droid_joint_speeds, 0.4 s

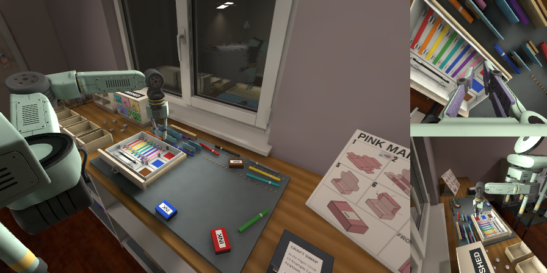R joints -79 108 89 106 72 87 -69, 657 199 118, -1 0 -100, 68 -73 -1, 20. Torso joints 584. Base. Camera 207 -396 563, 67 51 -54, 61 -79 0

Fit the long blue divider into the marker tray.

[0.22, 0.01, 0.22, -0.72, -0.04, 0.00, -0.66, 0.83, 0.000, 0.000, 0.000, 0.000]
